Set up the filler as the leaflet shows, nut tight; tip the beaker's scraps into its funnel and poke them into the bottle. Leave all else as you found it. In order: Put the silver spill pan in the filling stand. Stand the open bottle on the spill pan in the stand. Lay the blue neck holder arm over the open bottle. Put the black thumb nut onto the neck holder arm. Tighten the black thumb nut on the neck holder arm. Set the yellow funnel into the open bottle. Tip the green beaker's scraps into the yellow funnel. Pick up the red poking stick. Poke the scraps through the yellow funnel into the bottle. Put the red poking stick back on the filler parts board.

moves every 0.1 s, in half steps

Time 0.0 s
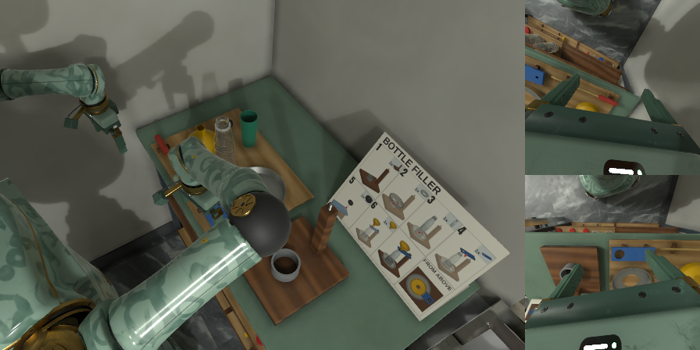C554 R469707372500600499426500568110e504620318 L396711436499600500427499568110e325663430

hold
B501499498
B505497494
R502500499 B510495489
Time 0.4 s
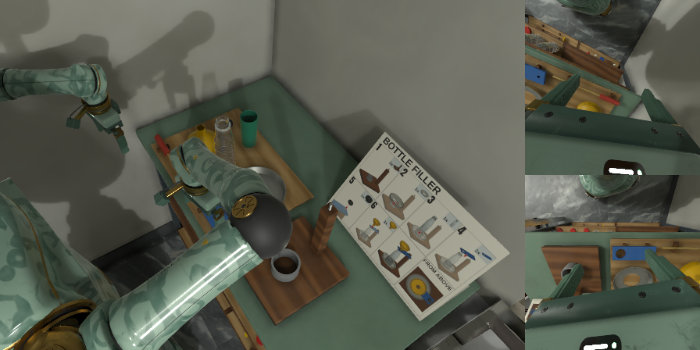C554 R471707372500600499427501568110e505620318 L399711436500600500427500569110e327663430

B514492483
B518490478
L501498497 B521488474
B524486471
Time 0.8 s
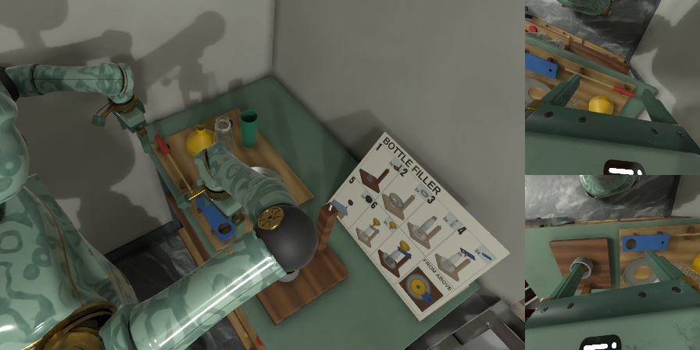C554 R485707369500600499432501573110e514620313 L417711438500600500432500574110e343663436

B526485469
B526485468
B525485468
B524486470
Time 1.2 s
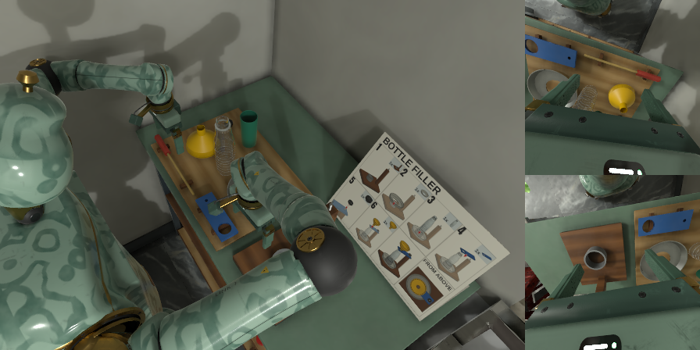C554 R502708363500600499439500579110e526620305 L441711439499600500439499580110e367663444

B522487473
B519489477
B515492482
B511494488
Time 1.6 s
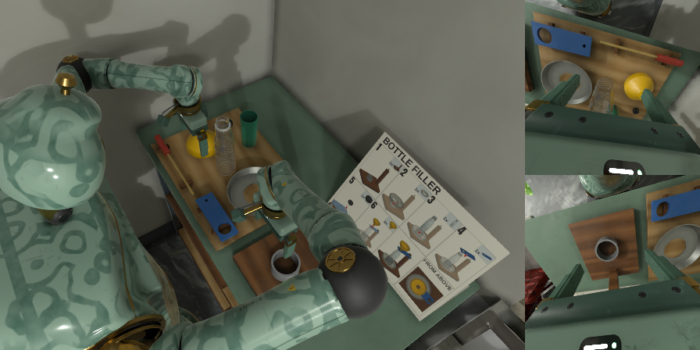C554 R514708359499600499444500583110e534620298 L458711438499600500445499583110e385663448

B506497494
hold
hold
hold
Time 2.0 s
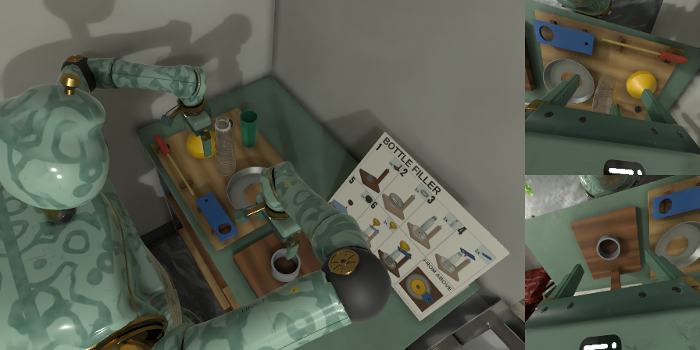C554 R515707358500600499445500583110e536620297 L459711438500600500445499584110e389663448

hold
hold
R500502500
R498506501e504512499 Le501504502
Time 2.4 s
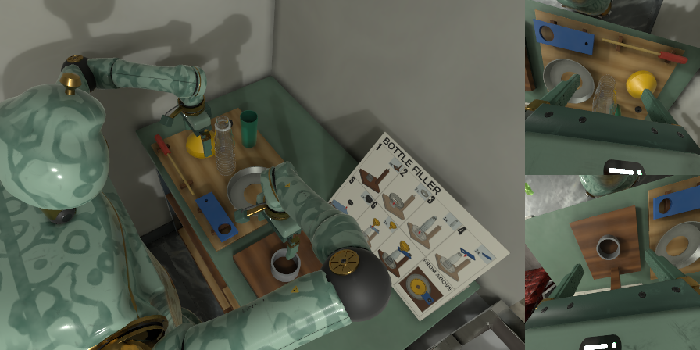C554 R515708358500600499445500583110e536620297 L459711438500600500445499584110e389663448

R499514498e508524499 L500496500e501508504
R499522498e510532498 L500496500e502512506
R500528500e511536500 Le502514506
R500534500e511540502 Le503518507
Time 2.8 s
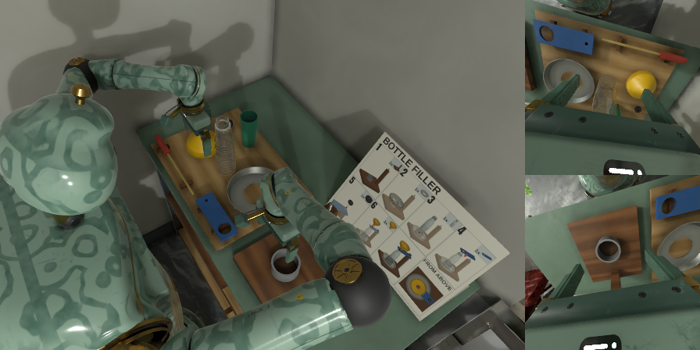C554 R515713358500600499445500583110e537626297 L459710438500600500445500584110e389665449

R500536500e511542502 Le505520509
R499538498e513546501 Le505522509
R500540500e513546501 Le507522508
R497540499e512546504 Le507520508
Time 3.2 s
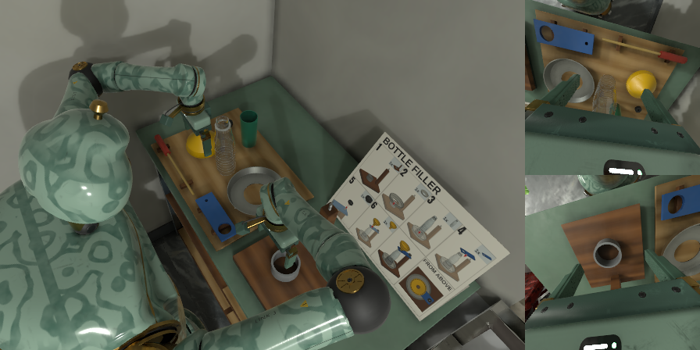C554 R515722358500600499445500583110e540636298 L459710437500600501445499584110e390669451

R499540498e512546504 Le507522508
R500536500e511542502 Le507520508
R500532500e511540502 L500500500e507520508
R499528498e511536502 Le507520508
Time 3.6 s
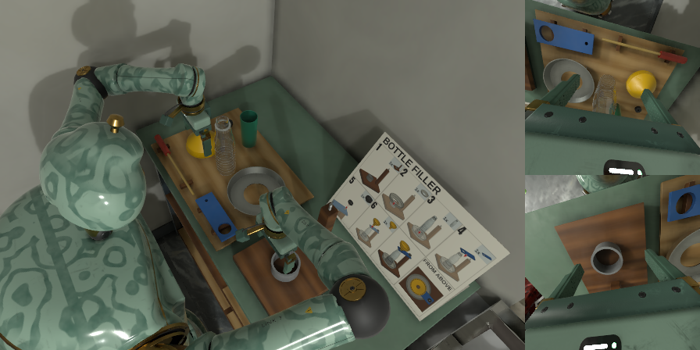C554 R515730358500600499445500583110e543645298 L459711438500600500445500584110e391674453

R499520498e509528501 Le507516506
R497514499e505518502 L499502498
Re504514500
L497500499
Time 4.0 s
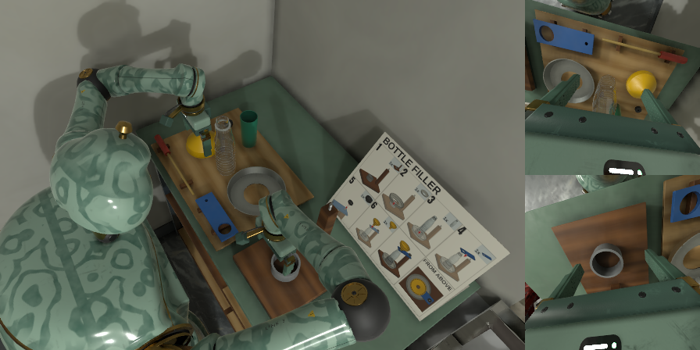C554 R515732358500600499445500583110e544650298 L459711437500600500445500584110e392676453

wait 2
R500500500
hold
R499502509503502501460
R497504525507506502460 L500500500
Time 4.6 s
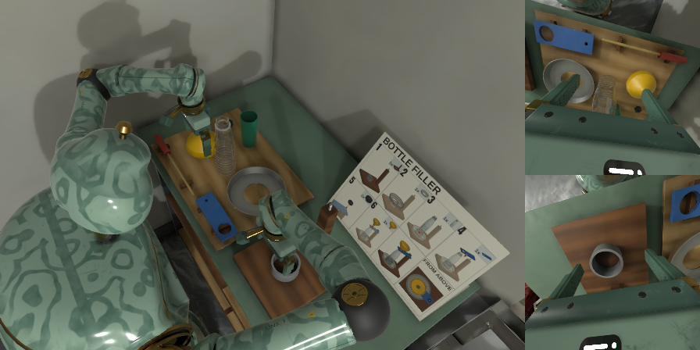C554 R515732359499600500445500584110e544650299 L459711437500600500445500584110e392676453

R494506545512512504460
R492508569517516506500
R490506587523518509500
R488502597525520510460
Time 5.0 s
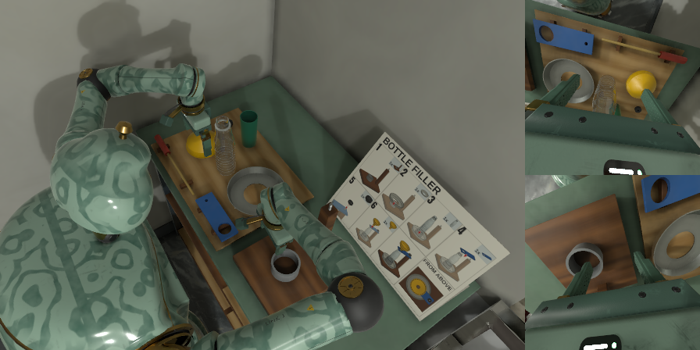C554 R514734370496600509453490588075e544656304 L459711438500600500445500584110e392676453

R487504595525522510460
R487510590525522510476
R489512573521518511500
R491514548516512509500
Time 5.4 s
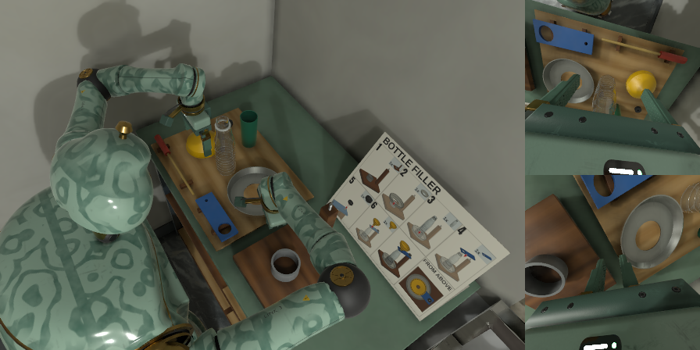C554 R511736391491596528470471591026e542664311 L459711438500600500445500584110e392676453

R495512527510508505500
R497506514507504502500
R498502505
hold
